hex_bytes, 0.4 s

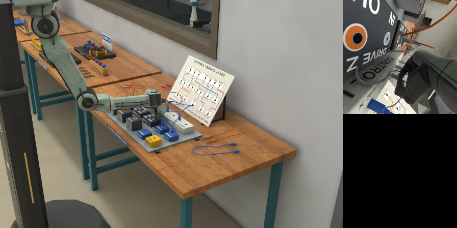R -53 993 2205, 56 37 74, -81 4 59, 0, tips 21 46 128, 25 66 131, 8 52 78, -13 50 69. Base. Camera 1078, 0 44 90, 100 -1 0

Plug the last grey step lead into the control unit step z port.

841800812800800800FFF80080080080080080080081D7F380080E7F4800800800
